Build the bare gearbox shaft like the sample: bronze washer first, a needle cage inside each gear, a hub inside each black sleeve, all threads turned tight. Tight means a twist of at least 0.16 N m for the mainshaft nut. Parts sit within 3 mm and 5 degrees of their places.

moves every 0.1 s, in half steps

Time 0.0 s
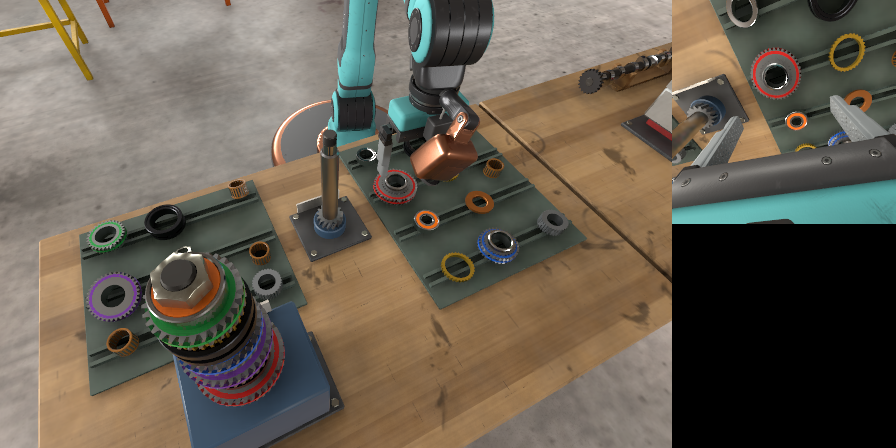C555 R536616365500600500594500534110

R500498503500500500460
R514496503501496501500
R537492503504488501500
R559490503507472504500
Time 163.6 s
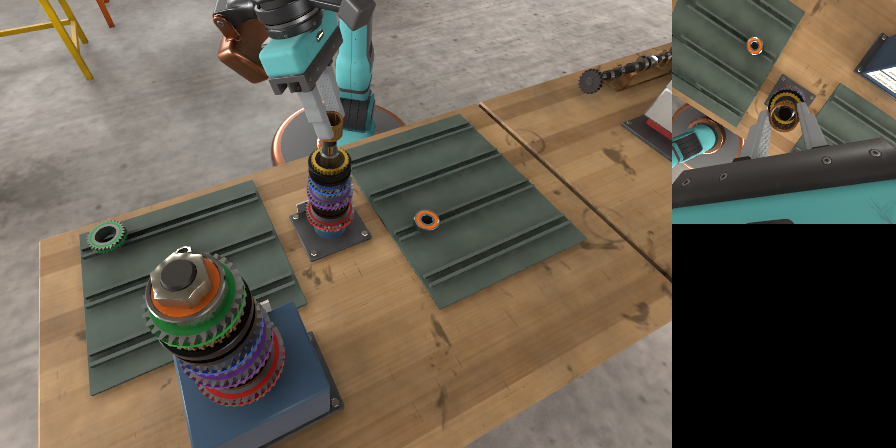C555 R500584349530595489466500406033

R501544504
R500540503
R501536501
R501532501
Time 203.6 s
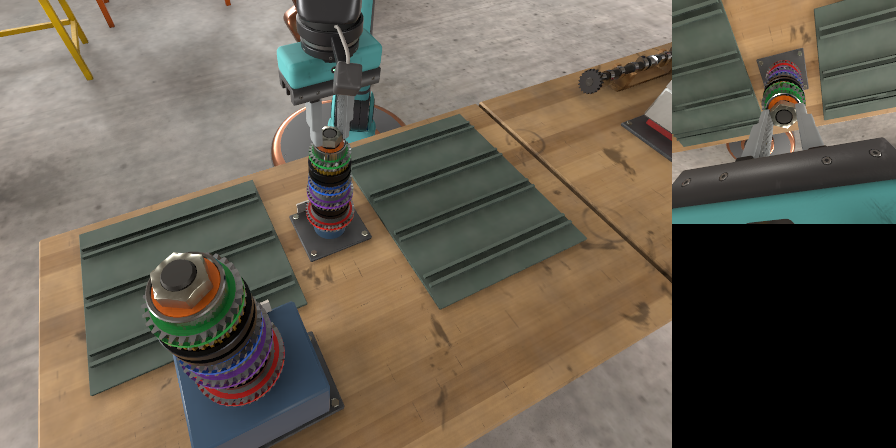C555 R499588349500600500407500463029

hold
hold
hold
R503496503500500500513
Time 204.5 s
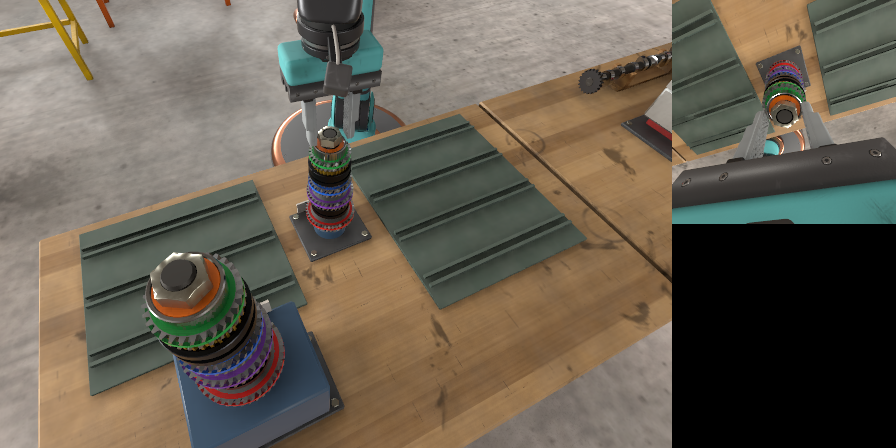C555 R499588349500600500405500469042

R500498503500408500500
R501498504500376500500
R501498504500366500500
R503496503500364500500
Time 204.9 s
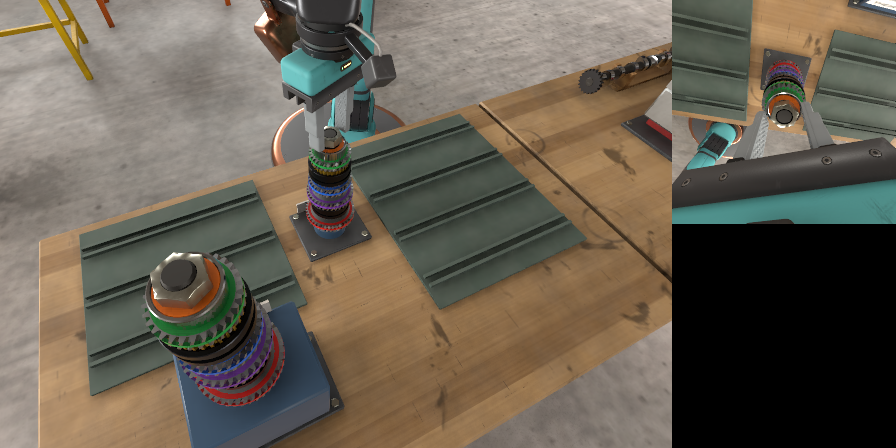C555 R499588349500600500442500418042

R501496501500362500500
R501496501500362500500
R501498504499362499500
R501498504499364499500
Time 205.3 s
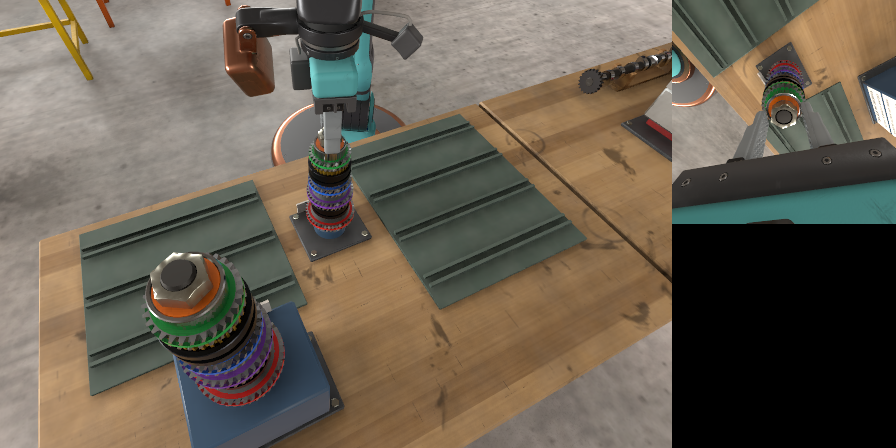C555 R499588349500600501522501402042

R501498504499364499500
R500496503499364501500
R501496501499364501500
R501496501499364501500
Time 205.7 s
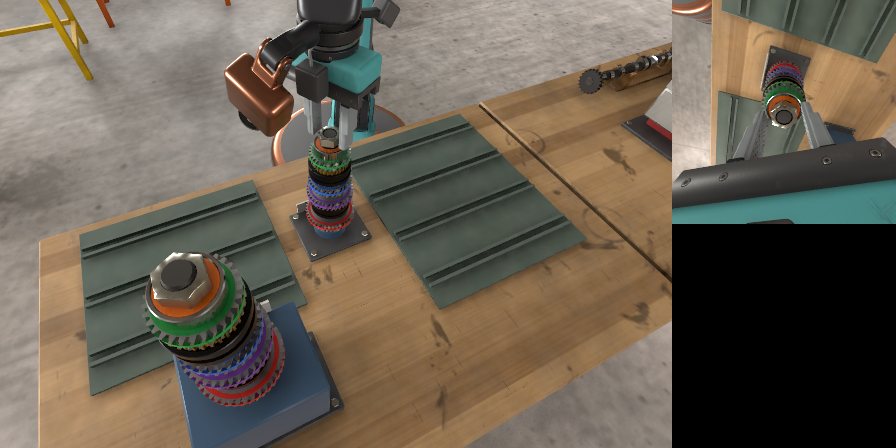C555 R499588349500600501587501450042

R500498503500364500500
R500498503500362500500
R500498503500362500500
R501496504499362499500
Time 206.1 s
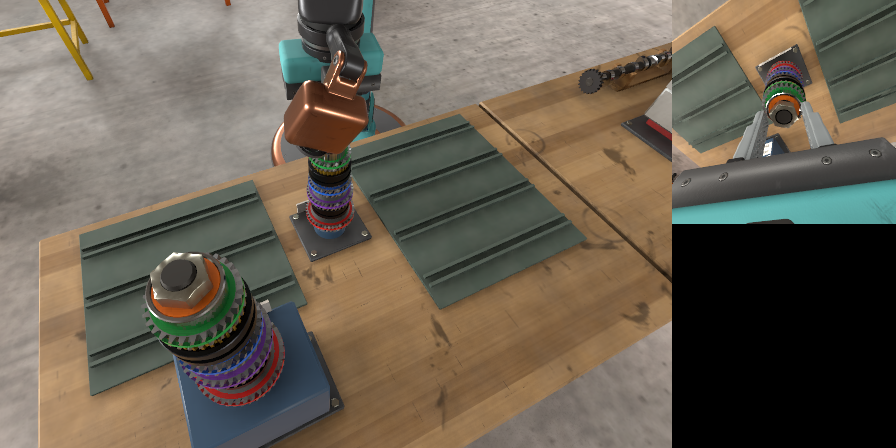C555 R499588349499600500595501531042

R501496504500364500500
R501496504501364499500
R501498501500364500500
R501498501500364500500
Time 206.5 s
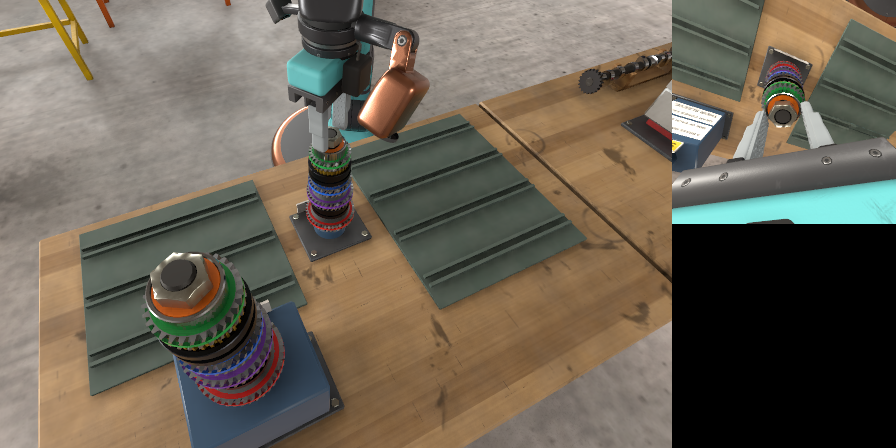C555 R499588349499600500542500591042

R501498501500364500500
R501496504500362500500
R501498501500362500500
R500498503500366500500
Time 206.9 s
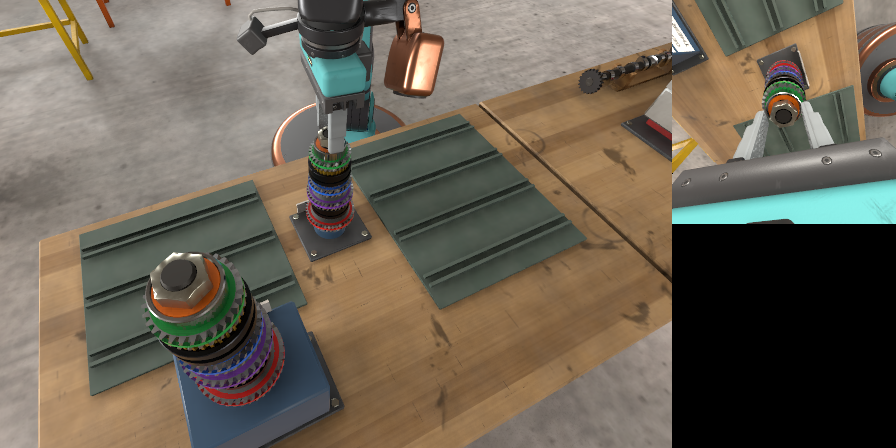C555 R499588349500600499461501592042

R501498501500402500500
R501496501500446500500
hold
hold
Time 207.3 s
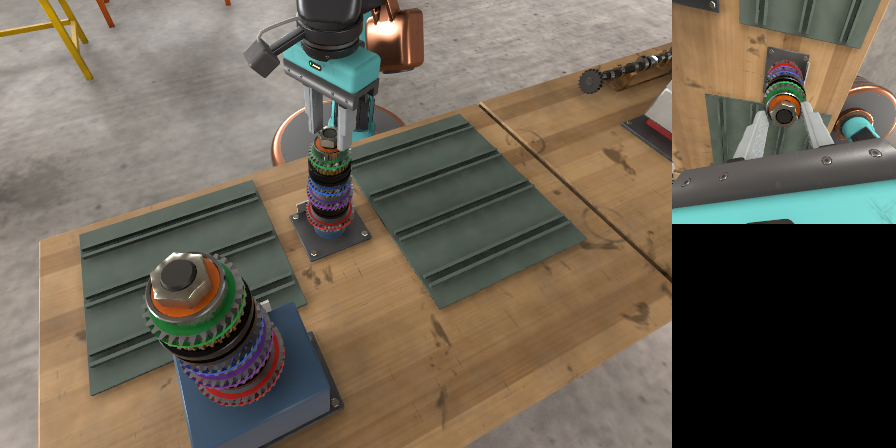C555 R499588349500600499425501566042

R501498504
R501498504500500500493
hold
R500498503500500500493
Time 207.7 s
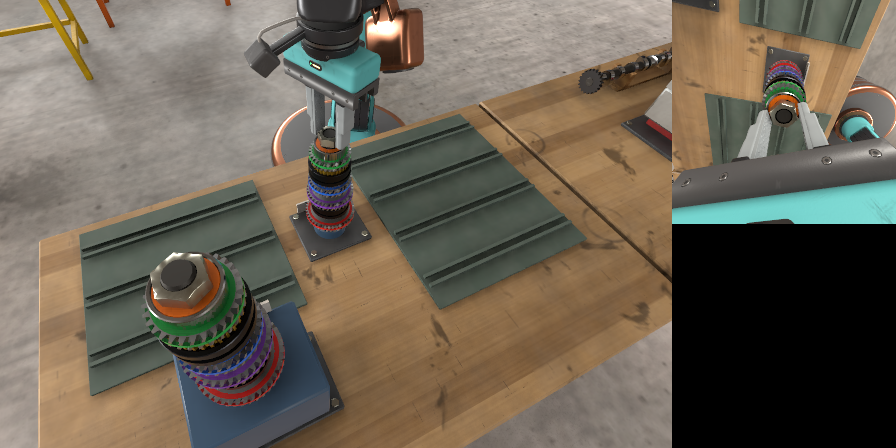C555 R499588349500600499425501566035

hold
R501498501500500500493
hold
R501498501500504500493
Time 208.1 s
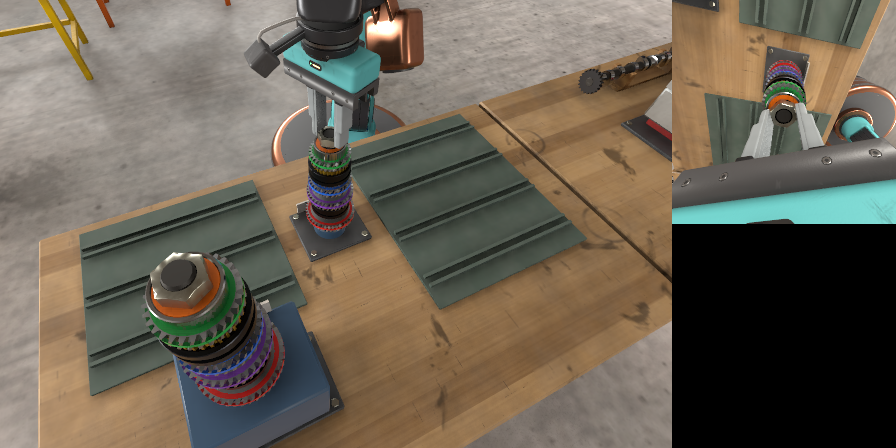C555 R499588349500600499425501566029

R501498501500538500500
R501498501500582500500
R500498503500620500500
R500498503500634500500
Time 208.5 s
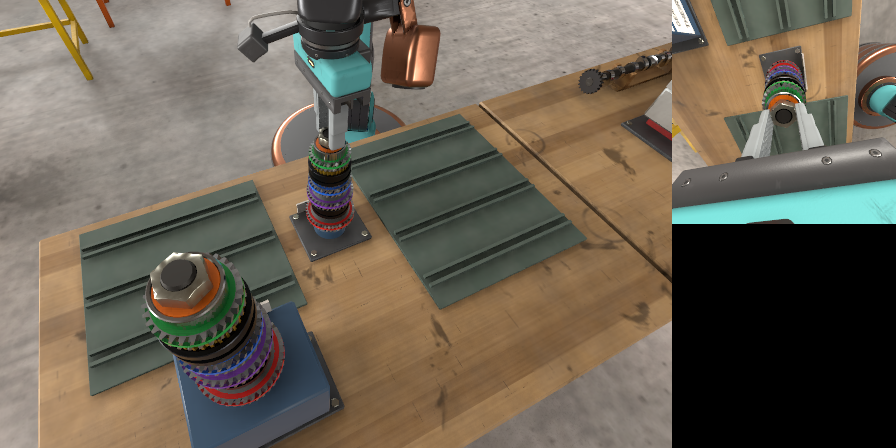C555 R499588349500600500455500589029

R500498503500638500500
R500498503500638500500
R500498503500638500500
R501498504500636500500
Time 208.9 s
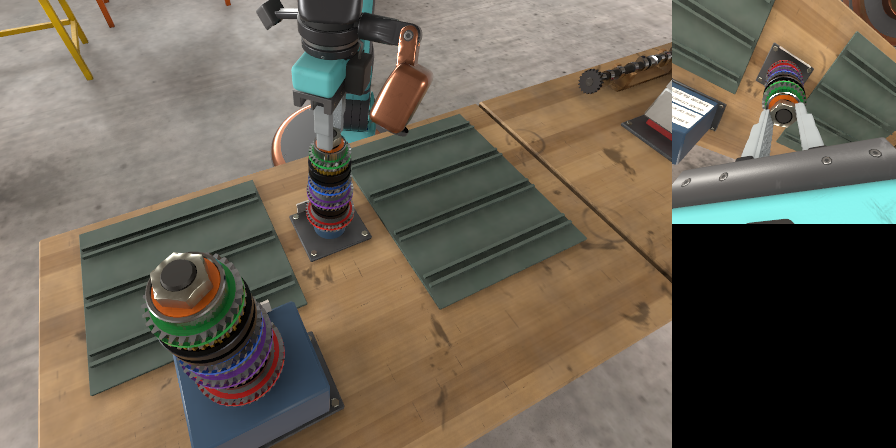C555 R499588349500600500546500589029

R501498504500636500500
R501498504500636500500
R501498504500638500500
R501498504500638500500
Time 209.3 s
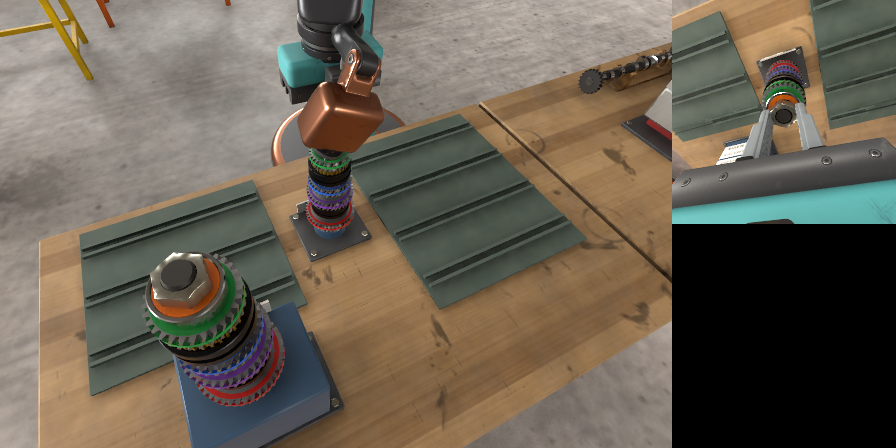C555 R499588349500600500597500526029

R501498504500638500500
R501498504500636500500
R501498504500636500500
R503498506500636500500
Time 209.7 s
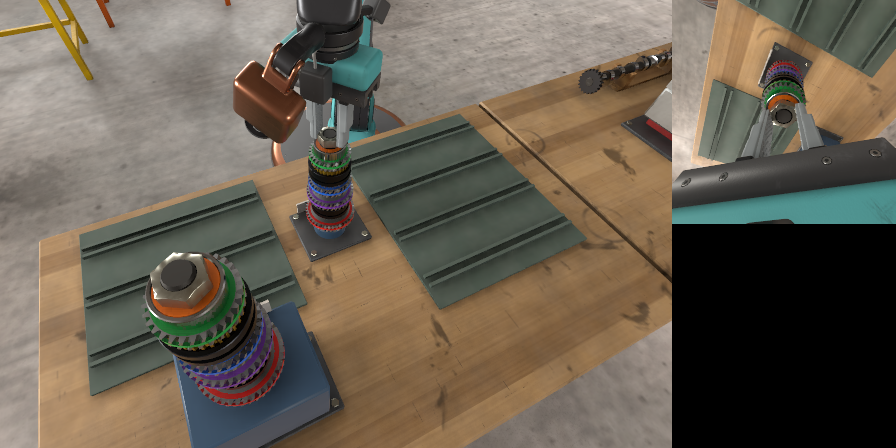C555 R499588349500600500584500446029

R503498506500638500500
R503498506500638500500
R503498506500638500500
R504498504500636500500
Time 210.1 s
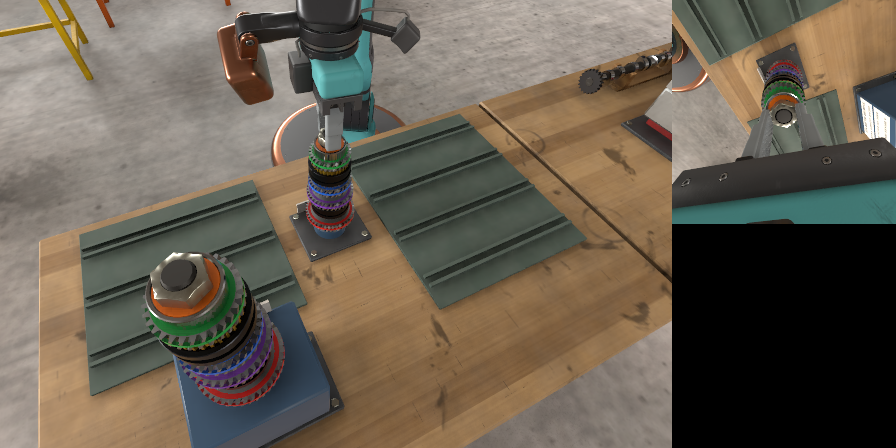C555 R499588349500600500517500401029

R504498504500636500500
R504498504500636500500
R503498503500638500500
R503498503499638499500
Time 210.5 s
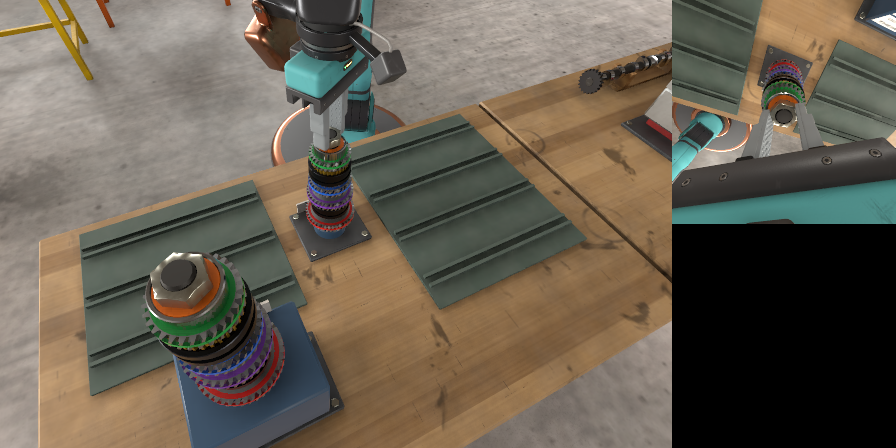C555 R499588349500600500439500421029

R503498503499636499500
R503498503499608499500
R503498503500564500500
hold
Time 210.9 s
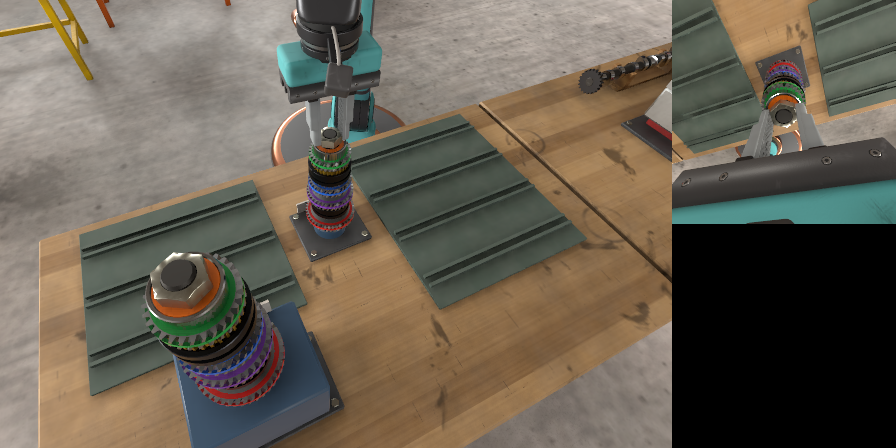C555 R499588349500600500405500468029

hold
hold
R503498503499498499513
hold
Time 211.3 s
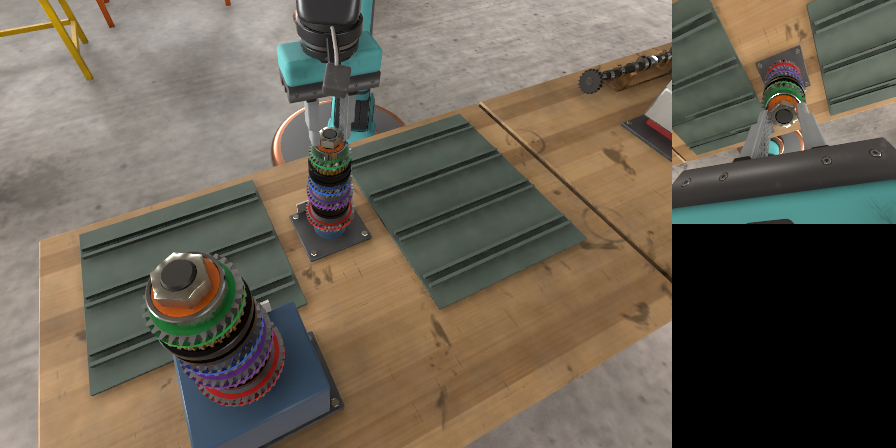C555 R499588349500600500405500469033

hold
R501496501500500500500
R500496503500490500500
R501496501500450500500
R501496504500406500500
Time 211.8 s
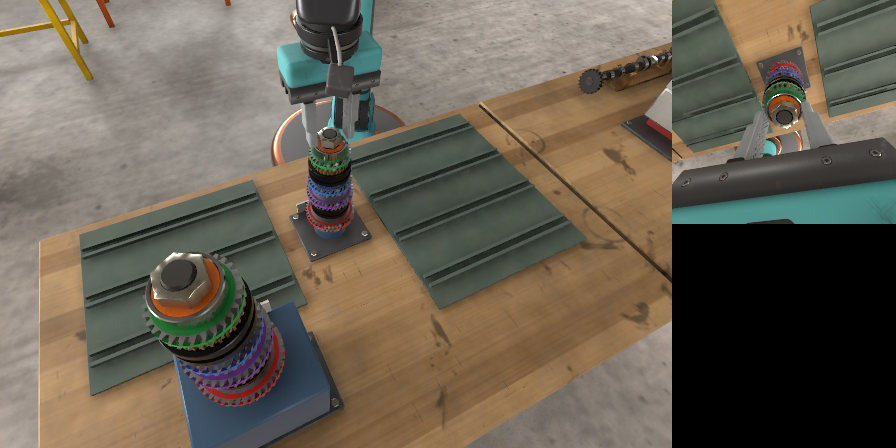C555 R499588349501600500408501461042

R501496504500374500500
R501498504499364501500
R500498503499362501500
R501498501499362501500
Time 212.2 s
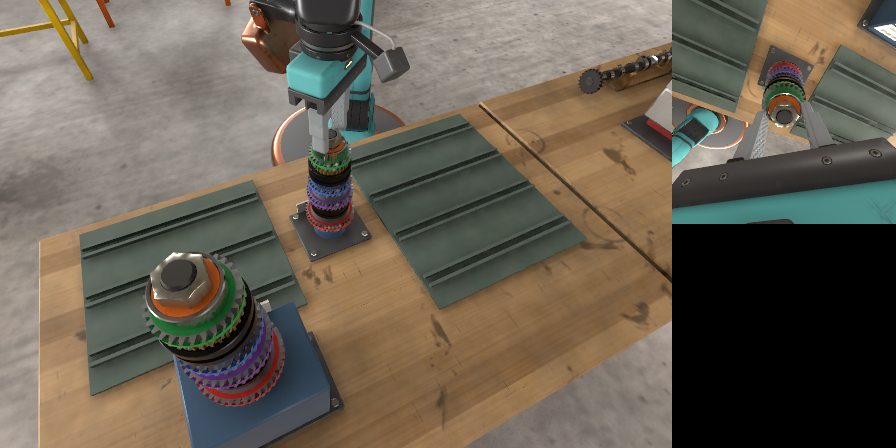C555 R499588349500600500462500407042

R501496501500364500500
R503498503500364500500
R501498504500364500500
R501498504500362500500
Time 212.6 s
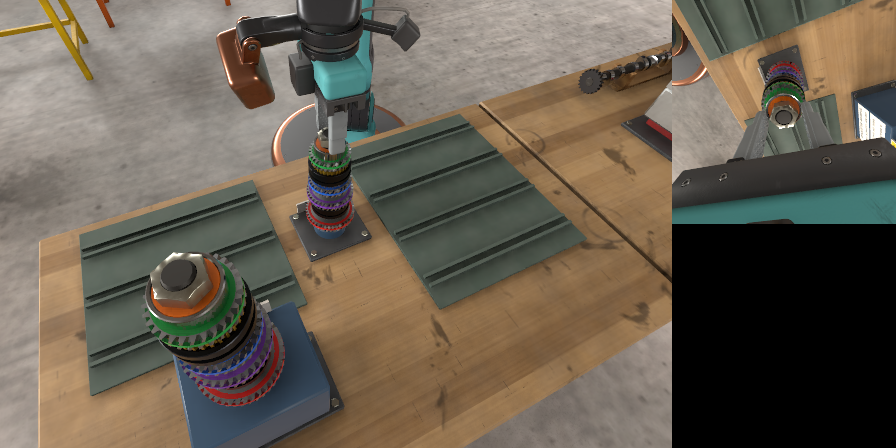C555 R499588349500600501543501410042

R500496503500364500500
R500496503499364499500
R500496503499364499500
R501496504499362499500
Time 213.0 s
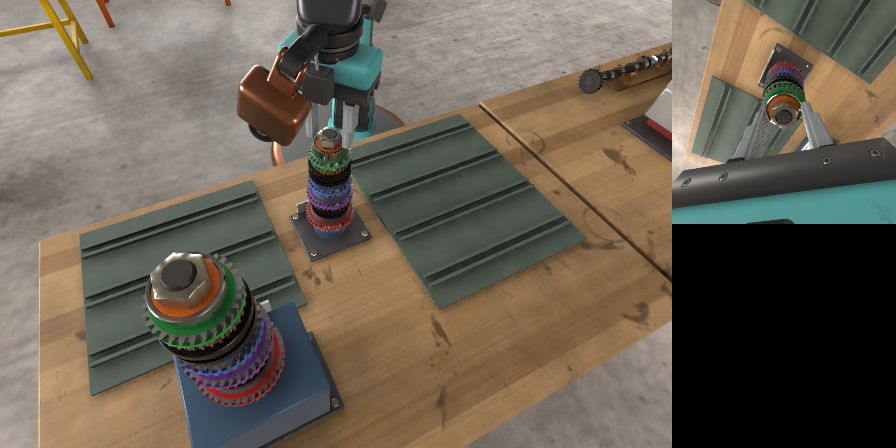C555 R499588349500600501596500471042

R503498503500362500500
R501498501500364500500
R501498501500364500500
R500496503499364499500
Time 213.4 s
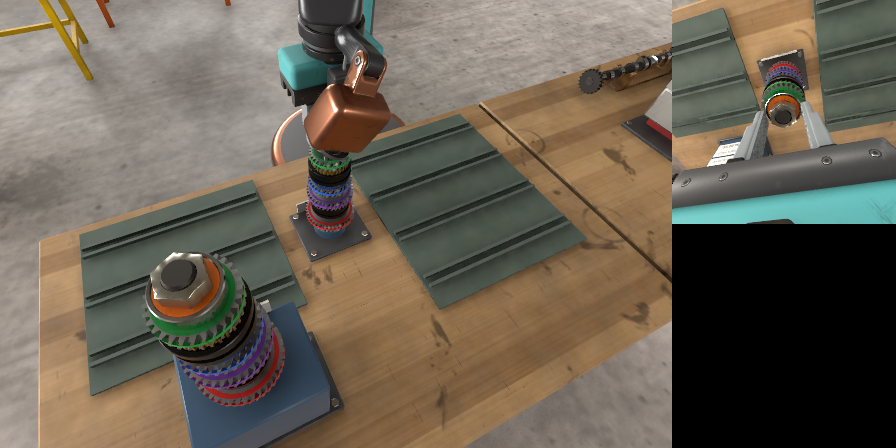C555 R499588349499600501586500551042

R501496504499362499500
R500496503499364499500
R501498501500364500500
R501498501500364500500
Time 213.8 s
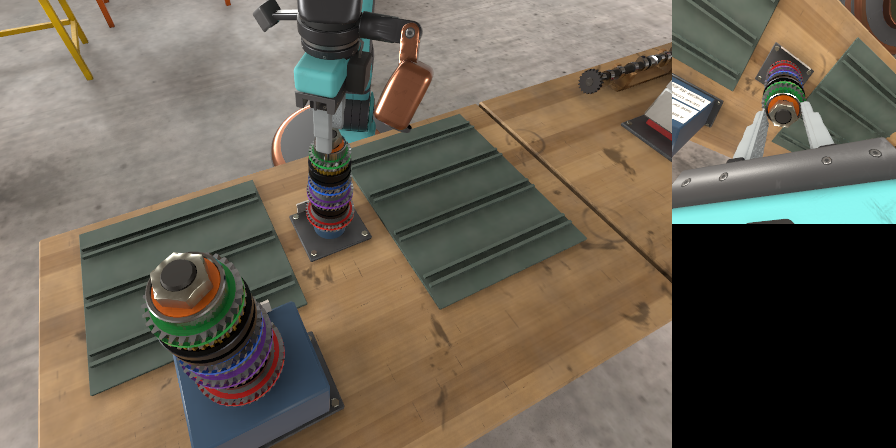C555 R499588349500600500520500598042

R501498501500362500500
R501496504500362500500
R500498503500368500500
R501498504500406500500
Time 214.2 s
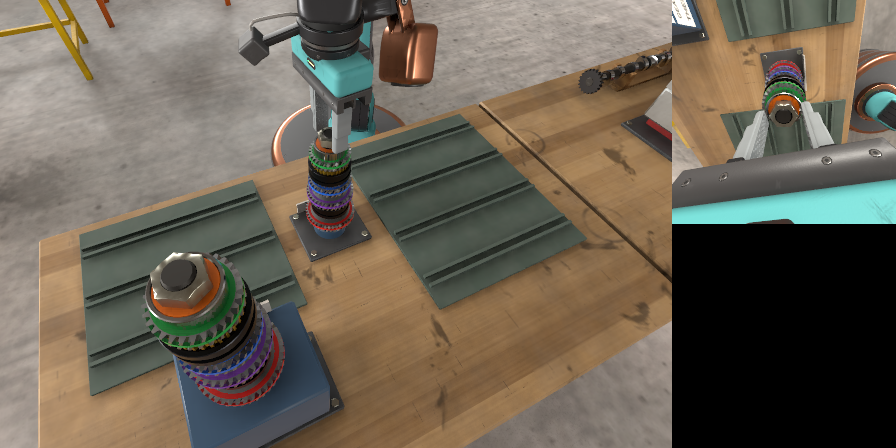C555 R499588349500600499441501581042

R501498501500450500500
hold
hold
hold
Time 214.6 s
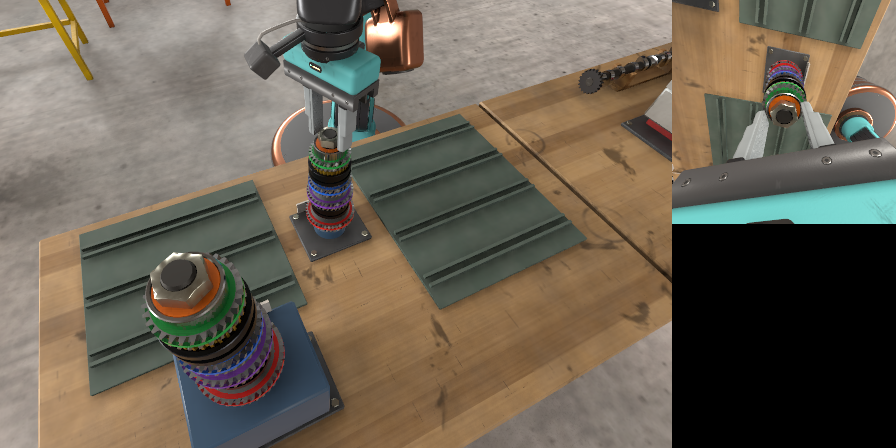C555 R499588349500600500425501566042

R501496504500500500493
hold
R501496504500500500493
R500498503500502500493
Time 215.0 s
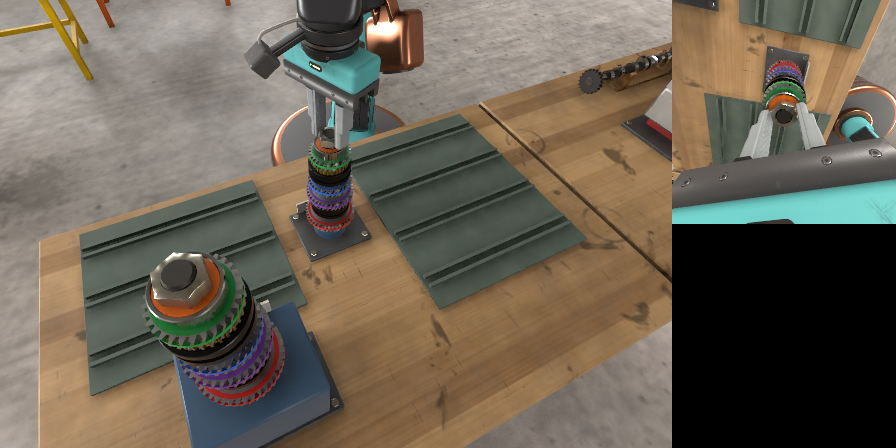C555 R499588349500600500425500566032

R500498503500502500493
hold
R501498501500504500500
R501498501500540500493
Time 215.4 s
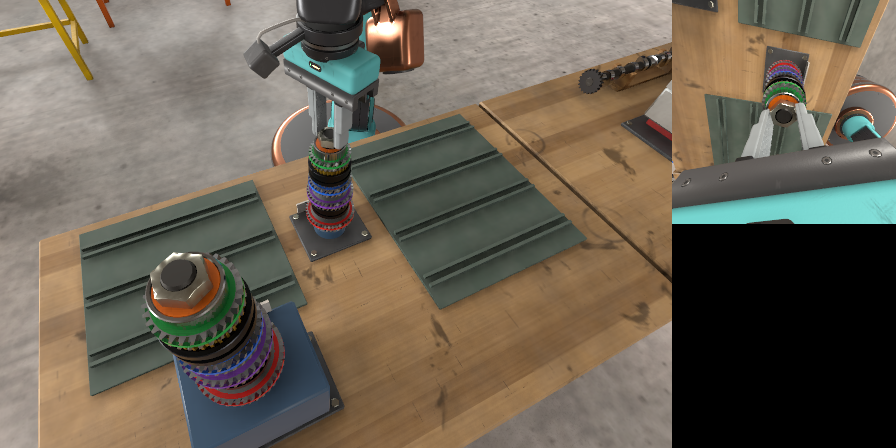C555 R499588349500600500426500568029

R501498501500586500500
R501498501500622500500
R500498503500636500500
R500498503500638500500
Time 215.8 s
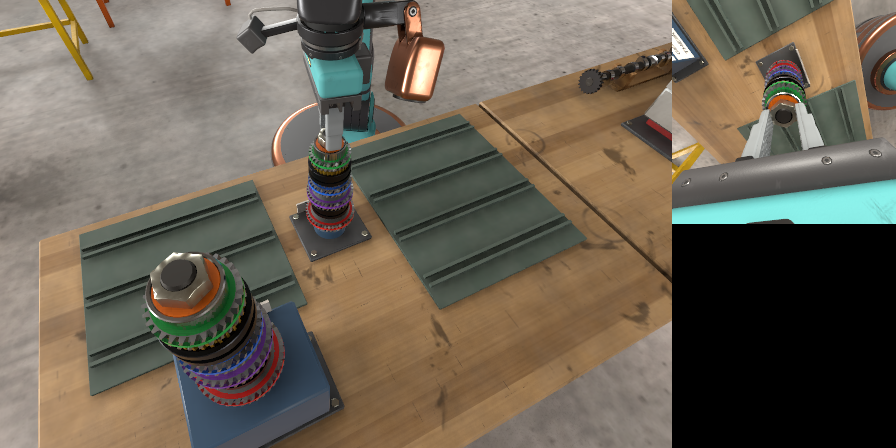C555 R499588349500600500477500597029

R500498503500638500500
R500498503500636500500
R501498504500636500500
R501498504501636501500
